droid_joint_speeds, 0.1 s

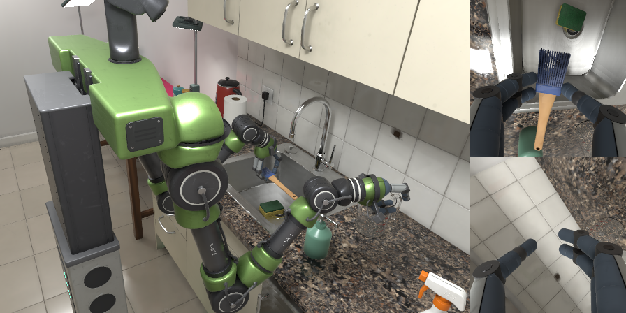R joints 14 7 137 -20 -46 -146, 607 -375 1207, 86 -19 -47, -33 50 -80, 28, tips 0 -23 146, 12 22 147, -12 22 147. L joints -17 14 125 -11 -88 -167, 560 99 1044, 20 -5 -98, 98 0 20, 32, tips 0 26 145, 12 -22 146, -12 -23 146. Torso joints 628. Base. Camera -208 -791 1774, 49 72 -50, 84 -54 5

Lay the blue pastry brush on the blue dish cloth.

[-0.02, 0.00, 0.01, -0.02, -0.01, 0.01, 0.77, 0.000, 0.000, 0.000, 0.000, 0.000, 0.000, 0.000, 0.000, 0.000, 0.02, -0.01, 0.01, 0.02, 0.00, -0.01, 0.87, 0.000, 0.000, 0.000, 0.000, 0.000, 0.000, 0.000, 0.000, 0.000, 0.000, 0.000, 0.022, 0.00]
